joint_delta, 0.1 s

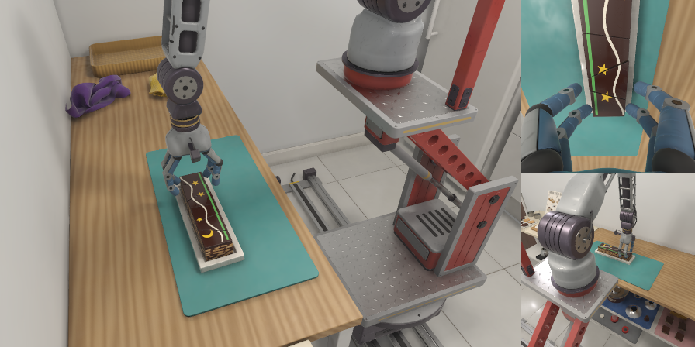R joints -3 51 117 -1 12 3, 659 26 61, 0 0 -100, 100 2 0, 75, tips 18 -46 147, 18 45 147, -18 35 147, -18 -34 147. Torso joints 557. Base. Camera 758 756 651, -27 -74 -62, -94 34 0

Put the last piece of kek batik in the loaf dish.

R500448515502538498495t500502500i500497500m500500500r500500500 B500500500
